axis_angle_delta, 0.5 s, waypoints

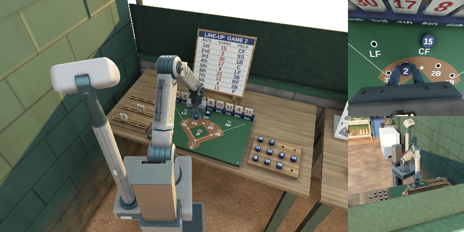R 510 -162 854, 0 0 -100, -24 -97 0, 30. Base. Camera -600 -130 1990, 70 7 -71, 4 -100 -5

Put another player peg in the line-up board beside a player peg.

position: 0.1 0.1 -1.1; gripper: 0.1
base: 0.0 0.0 0.0
